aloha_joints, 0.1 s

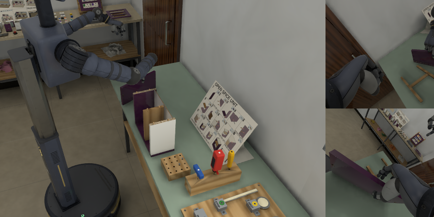R joints 55 6 -65 49 86 -65 -70, 563 39 990, 0 0 -100, -14 99 0, 45, tips 15 17 124, 23 77 126, 6 77 125, -10 40 66, -21 39 60. L joints 33 48 -15 81 80 -63 -24, 621 359 1166, 13 -26 -96, -87 43 -24, 0, tips 21 -44 80, 17 -48 124, 6 -43 74, -10 -40 66, -23 -39 60. Torso joints 926. Base. Camera -306 -1398 2086, 46 63 -63, 81 -59 1
[0.582, 0.840, -0.253, 1.412, 1.390, -1.104, -0.420, 0.00, 0.021, -0.044, 0.080, 0.017, -0.048, 0.124, 0.006, -0.043, 0.074, -0.010, -0.040, 0.066, -0.023, -0.039, 0.060, 0.959, 0.102, -1.134, 0.862, 1.496, -1.137, -1.222, 0.46, 0.015, 0.017, 0.124, 0.023, 0.077, 0.126, 0.006, 0.077, 0.125, -0.010, 0.040, 0.066, -0.021, 0.039, 0.060, 0.926, 0.000, 0.000, 0.000]

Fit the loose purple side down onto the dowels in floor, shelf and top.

[0.582, 0.840, -0.253, 1.411, 1.391, -1.104, -0.420, 0.00, 0.021, -0.044, 0.080, 0.017, -0.047, 0.124, 0.006, -0.043, 0.074, -0.010, -0.040, 0.067, -0.023, -0.039, 0.060, 0.947, 0.084, -1.130, 0.814, 1.496, -1.121, -1.261, 0.46, 0.015, 0.017, 0.124, 0.023, 0.076, 0.126, 0.006, 0.077, 0.125, -0.011, 0.040, 0.066, -0.021, 0.039, 0.060, 0.926, 0.000, 0.000, 0.000]
